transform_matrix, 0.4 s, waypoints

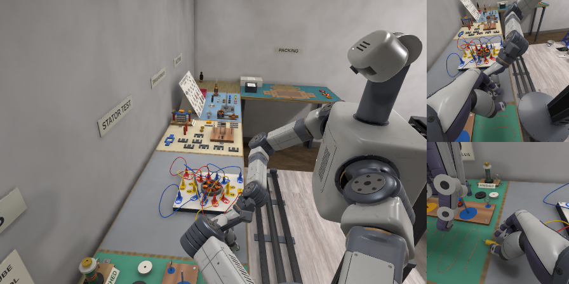R 398 131 41, -6 62 -79, 100 9 -1, 8, tips 15 30 125, 16 63 125, 6 44 74, -10 40 66, -21 39 59. L 344 179 156, -45 -21 -87, -42 91 0, 8, tips 15 -31 125, 15 -63 125, 6 -43 74, -10 -40 66, -21 -39 59. Base. Camera 300 658 744, 21 -85 -48, -97 -25 3
right matrix: -0.065 0.996 -0.058 0.398 0.783 0.087 0.616 0.131 0.618 -0.005 -0.786 0.041; gripper: 0.008; thumb: 0.015 0.030 0.125; index: 0.016 0.063 0.125; middle: 0.006 0.044 0.074; ring: -0.010 0.040 0.066; little: -0.021 0.039 0.059
left matrix: -0.784 -0.423 -0.454 0.344 -0.367 0.906 -0.211 0.179 0.501 0.001 -0.866 0.156; gripper: 0.008; thumb: 0.015 -0.031 0.125; index: 0.015 -0.063 0.125; middle: 0.006 -0.043 0.074; ring: -0.010 -0.040 0.066; little: -0.021 -0.039 0.059
base: 0.000 0.000 0.000

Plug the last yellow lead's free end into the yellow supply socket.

right matrix: -0.065 0.996 -0.058 0.398 0.784 0.087 0.615 0.145 0.618 -0.006 -0.787 0.013; gripper: 0.001; thumb: 0.015 0.036 0.125; index: 0.016 0.058 0.125; middle: 0.006 0.043 0.074
left gripper: 0.007; index: 0.015 -0.064 0.125; little: -0.021 -0.039 0.060
